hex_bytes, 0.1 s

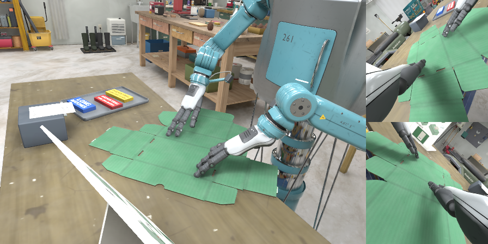R 60 403 753, 13 99 5, -63 12 -76, 31, tips 55 104 75, 27 143 97, 3 157 98. L 162 400 514, 11 99 8, 99 -12 10, 30, tips 56 -104 74, 27 -143 97, 3 -153 103. Base. Camera 404, 3 46 89, 100 -6 0

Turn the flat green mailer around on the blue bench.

84A77581E7FF806820D4F8008008008008008008027F48068267777E67FB7F6825DA4800800800800800800800800800800800800
